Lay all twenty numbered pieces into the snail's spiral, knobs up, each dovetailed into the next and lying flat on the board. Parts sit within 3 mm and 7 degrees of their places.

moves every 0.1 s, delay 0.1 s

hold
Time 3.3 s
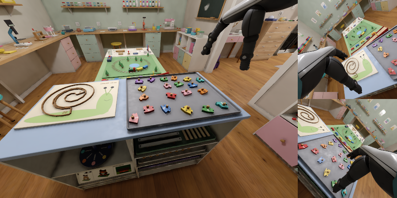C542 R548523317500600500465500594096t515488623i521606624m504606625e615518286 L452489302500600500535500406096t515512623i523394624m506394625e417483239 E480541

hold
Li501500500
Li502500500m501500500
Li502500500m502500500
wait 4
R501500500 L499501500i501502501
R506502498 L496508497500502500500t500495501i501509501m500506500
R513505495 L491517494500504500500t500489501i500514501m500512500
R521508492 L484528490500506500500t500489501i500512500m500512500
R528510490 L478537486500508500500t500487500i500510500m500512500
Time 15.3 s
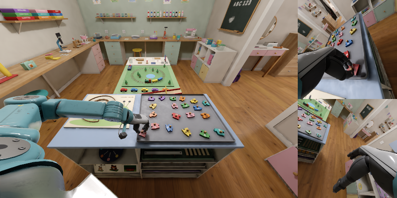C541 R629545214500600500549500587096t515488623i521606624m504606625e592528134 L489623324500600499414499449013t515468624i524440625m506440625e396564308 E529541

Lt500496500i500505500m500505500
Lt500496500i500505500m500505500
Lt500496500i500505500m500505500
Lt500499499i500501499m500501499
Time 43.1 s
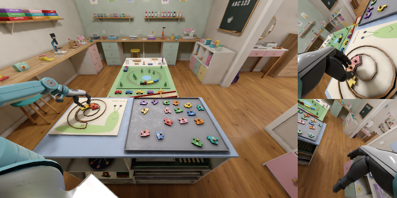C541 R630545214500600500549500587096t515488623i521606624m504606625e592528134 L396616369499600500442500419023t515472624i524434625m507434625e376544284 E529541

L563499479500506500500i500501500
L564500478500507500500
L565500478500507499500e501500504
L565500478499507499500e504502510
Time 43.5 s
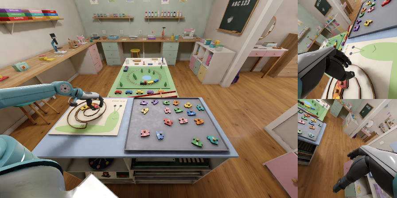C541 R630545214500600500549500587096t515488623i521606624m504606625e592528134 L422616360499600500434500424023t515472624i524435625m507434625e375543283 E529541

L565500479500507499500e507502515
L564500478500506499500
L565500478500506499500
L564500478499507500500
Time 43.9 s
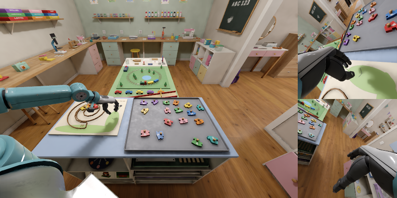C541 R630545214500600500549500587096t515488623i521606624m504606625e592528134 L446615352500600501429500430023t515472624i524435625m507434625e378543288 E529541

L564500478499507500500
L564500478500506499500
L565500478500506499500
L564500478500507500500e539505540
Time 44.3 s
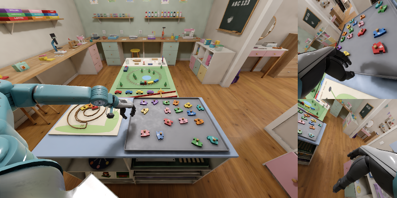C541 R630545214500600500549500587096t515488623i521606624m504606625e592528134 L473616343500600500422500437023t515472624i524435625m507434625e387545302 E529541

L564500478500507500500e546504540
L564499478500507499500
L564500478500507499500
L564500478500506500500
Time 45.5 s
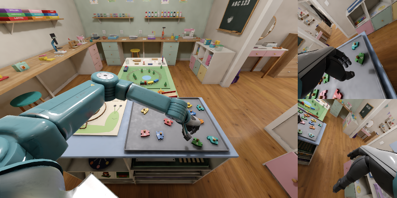C541 R630545214500600500549500587096t515488623i521606624m504606625e592528134 L554616315499600500407499463023t515472624i524435625m507434625e463553328 E529541

L529506490501503499500
L516509495500502499500
L507507498
hold
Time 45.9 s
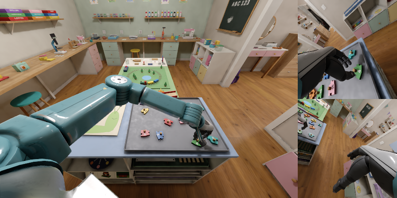C541 R630545214500600500549500587096t515488623i521606624m504606625e592528134 L563618312500600500406500466023t515472624i524435625m507434625e471555325 E529541

hold
hold
L500508500t500495500i500504500m500505500
L500516500
L500518500t500495500i500504500m500505500
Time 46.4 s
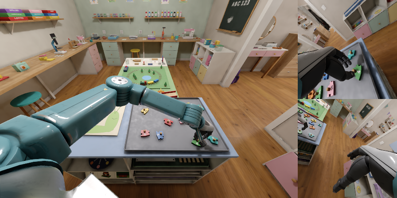C541 R630545214500600500549500587096t515488623i521606624m504606625e592528134 L563619312500600500406500466021t515471624i524435625m507435625e471556325 E529541

L500513500t500495500i500504500m500505500
L500507500t500495500i500504500m500505500
Lt500495500i500504500m500505500
Lt500495500i500504500m500505500
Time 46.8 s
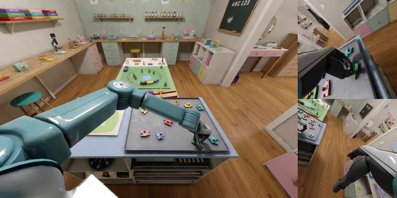C541 R630545214500600500549500587096t515488623i521606624m504606625e592528134 L563625312500600500406500466008t515464625i524441625m507442625e471560324 E529541

Lt500500499i500504501m500500499
Li500505500m500500499
Lt500496499i500501500m500503499
Lt501491498i500501498m499505499
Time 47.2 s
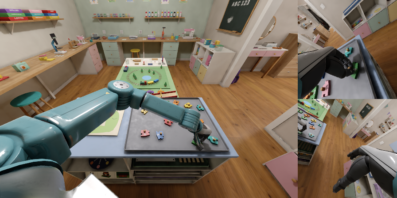C541 R630545214500600500549500587096t515488623i521606624m504606625e592528134 L563625312500600500406500466006t515464625i524445626m507442625e471560324 E529541

L500495501i500500499
L499486501
L492478502500501500500t500494498e491484507
L478474504501504499500i499502499e477480512
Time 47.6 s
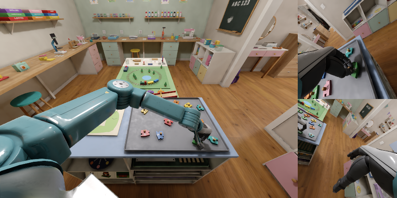C541 R630545214500600500549500587096t515488623i521606624m504606625e592528134 L563621312500600500406500466003t516462624i524444625m506443626e470557325 E529541

L461479507501507499500t499495499e459483514
L446488510501509499500e443488513
L437496512501511499500t499494498e433490508
L433500513501512499500t500493498i499503499m500505498e429490502
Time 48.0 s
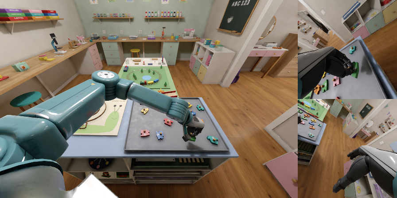C541 R630545214500600500549500587096t515488623i521606624m504606625e592528134 L549614315502600502404502474004t516462625i524444625m506443626e455552329 E529541

L433500513501512499500t500492498e429488495
L433501513500511500500e430488488
L433501513500511499500e433486481
L433501513501512499500t499493498
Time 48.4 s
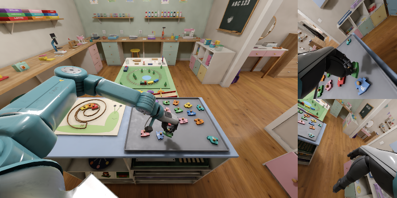C541 R630545214500600500549500587096t515488623i521606624m504606625e592528134 L518614321504600503400504492003t516462625i523444625m506443626e419546325 E529541

L433500513501512499500
L433500513500512499500
L433501513500511499500
L432501513500511499500
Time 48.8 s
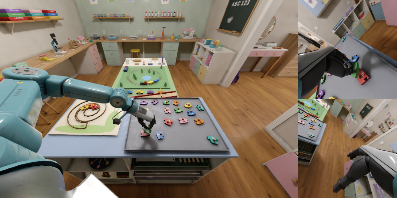C541 R630545214500600500549500587096t515488623i521606624m504606625e592528134 L490614326507600503401507508003t515462625i523444625m506443626e395544311 E529541

L432501513501512499500
L433500514501512499500
L433501514500512499500
L432501514500512499500
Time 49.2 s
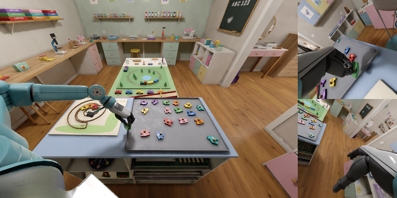C541 R630545214500600500549500587096t515488623i521606624m504606625e592528134 L463614332510599503403509524003t515462625i523444625m506443626e382544296 E529541

L432501514500512499500
L432500514500512499500e494501488
L432501514500511499500e498502494
L432501514500511499500e501502500
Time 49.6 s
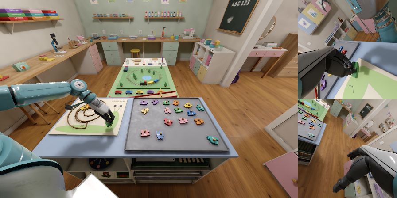C541 R630545214500600500549500587096t515488623i521606624m504606625e592528134 L435614337513599501409511540003t515462625i523444625m506443626e379544290 E529541

L433501513500511499500e504501507
L436501513500511499500
L442500512500511500500
L451501510499509500500
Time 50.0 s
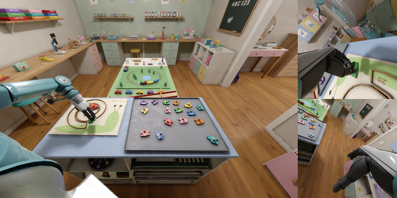C541 R630545214500600500549500587096t515488623i521606624m504606625e592528134 L409614342516599499417514554003t515462625i523444625m506443626e382545295 E529541

L462501507499507500500
L472500506500505499500
L483500504t498493498
Lt498494498i500502500
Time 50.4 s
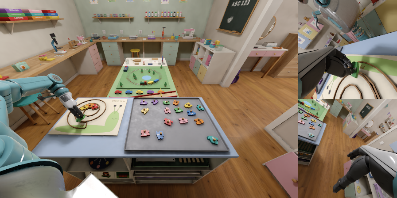C541 R630545214500600500549500587096t515488623i521606624m504606625e592528134 L394614345518598498422516561003t515462625i523444625m506443626e387546302 E529541

L498500500m500504498
Lt499495498i500501500
hold
Lt499494498m500505498 B500501500
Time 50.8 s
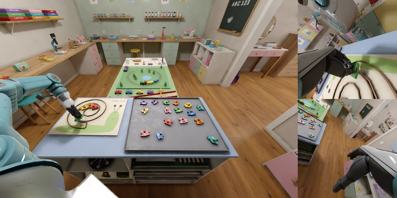C541 R630545214500600500549500587096t515488623i521606624m504606625e592528134 L393614345518598498422515561004t515462625i524445625m506443626e387546302 E529541

B504509500
B511522500
B518534500
L498503503 B522541500
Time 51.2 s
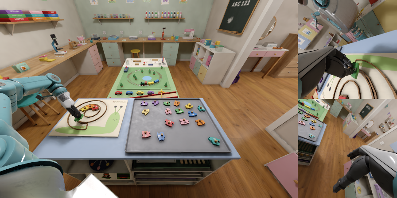C541 R630545214500600500549500587096t515488623i521606624m504606625e590528137 L393614345517598498422515561004t515462625i524445625m506443626e385546305 E529541

Li499502499 B521539500
Lt499493498 B515529500
B507514500
hold
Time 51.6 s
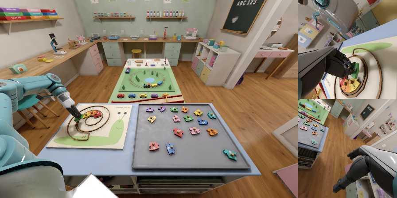C541 R630545214500600500549500587096t515488623i521606624m504606625e593528133 L393614345518598497422516561003t514463625i523445625m506443626e387546302 E529541

hold
hold
hold
hold
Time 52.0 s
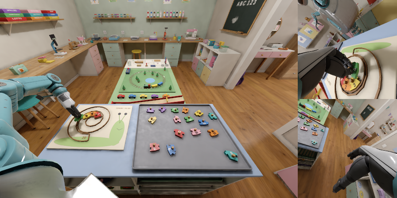C541 R630545214500600500549500587096t515488623i521606624m504606625e592528134 L393614345517598498422515561003t514462625i523445625m506443626e387546302 E529541

hold
hold
hold
L500505500
L501510500500501500500
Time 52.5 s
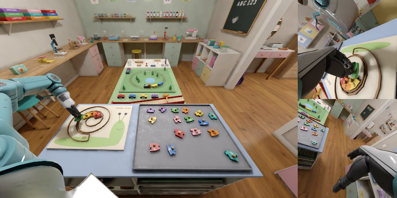C541 R630545214500600500549500587096t515488623i521606624m504606625e592528134 L393614345518598498422515561003t514462625i523445625m506443626e387546302 E529541

L501513500
L500511500
L500506500
L500502500
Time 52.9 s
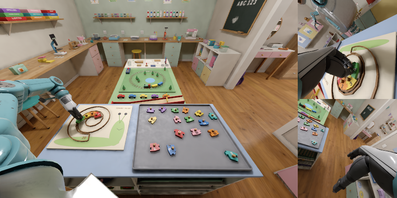C541 R630545214500600500549500587096t515488623i521606624m504606625e592528134 L393619345518598497423515562003t514462625i523445625m506443626e389548304 E529541

hold
hold
L499502500500502499500
L499504500500504498500
L499505500500504499500
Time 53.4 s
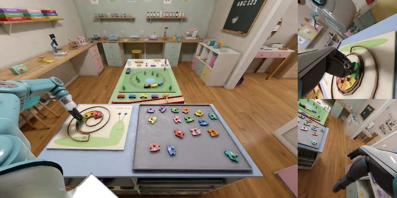C541 R630545214500600500549500587096t515488623i521606624m504606625e592528134 L393620345519598497425516564003t514462625i523445625m506443626e390549306 E529541

L500504500
L500503502500501500500
L500501503500501500500
L501501502500502500500
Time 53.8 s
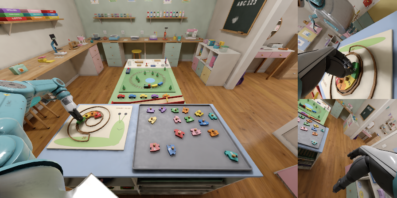C541 R630545214500600500549500587096t515488623i521606624m504606625e592528134 L393621346519598496426517566003t514462625i523445625m506443626e392550308 E529541

L501500500
L502500499500501500500
L503500499
L502501500
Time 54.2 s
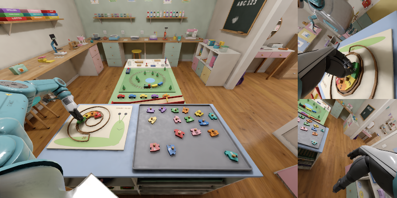C541 R630545214500600500549500587096t515488623i521606624m504606625e592528134 L394621345519598496427517567003t514462625i523445625m506443626e392550308 E529541

L501502500
L501502499503500503500
L502502498505500506500
L501501498504500505500
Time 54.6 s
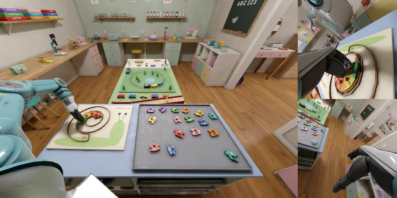C541 R630545214500600500549500587096t515488623i521606624m504606625e592528134 L394622345515599500427511567003t514462625i523445625m506443626e389548304 E529541

L500501499501500504500
L500501501499500504500
L500501501499500505500
L501502500499500506500t500493498
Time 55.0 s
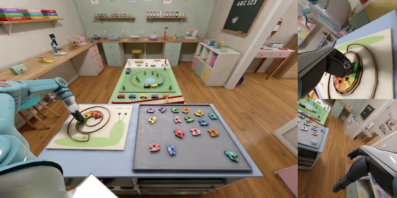C541 R630545214500600500549500587096t515488623i521606624m504606625e592528134 L394622345509600500426507567003t514462625i523445625m506443626e388547303 E529541

L502503500499500506500
L502504501499500504500
L502505501500500502500
L501503500500500501500
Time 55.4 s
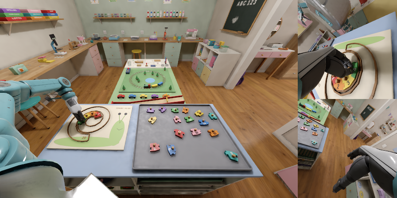C541 R630545214500600500549500587096t515488623i521606624m504606625e592528134 L395624345502600499426503567003t515462625i523445625m506443626e388547303 E529541

Lm500506497
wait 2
Lt500496499i500501500m500503499
L500500500t499500500i499500500m499500500
Lt500501500i500499500m500499500
L500500500t500502500i500498500m500498500
L500499500t500502500i500498500m500498500
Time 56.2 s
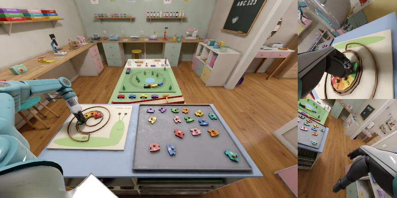C541 R630545214500600500549500587096t515488623i521606624m504606625e592528134 L395624345502600499426502567006t515464625i523444625m506442626e388547303 E529541

L500496500t500503500i500497500m500497500
L501491500t500508500i500492500m500492500
L504486499m500493499
L515483496500502500500m500496499
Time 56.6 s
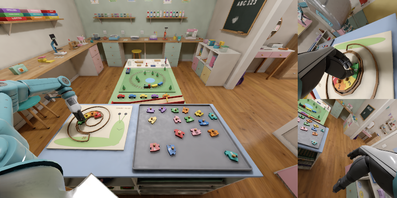C541 R630545214500600500549500587096t515488623i521606624m504606625e592528134 L395621345502600499426502567017t515469625i523438625m507436626e387546303 E529541

L529483492500503500500
L545489489500504500500
L556496486500504500500
L562500484500505500500
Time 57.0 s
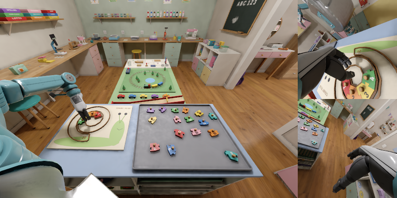C541 R630545214500600500549500587096t515488623i521606624m504606625e592528134 L409616342501600499429501571023t515472625i523435625m507434625e384544298 E529541

L564500483500505500500
L565500484500505499500
L565500484499505499500
L566500484499505499500
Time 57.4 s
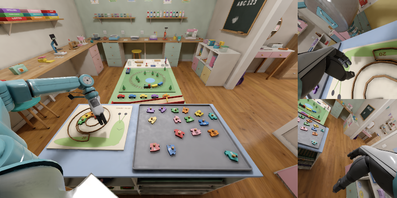C541 R630545214500600500549500587096t515488623i521606624m504606625e592528134 L439616334500600499435501576023t515472625i523435625m507434625e387545303 E529541

L566501483500506499500
L565501483500506499500e528499528
L564500484500505499500e534499530
L564499485500505500500
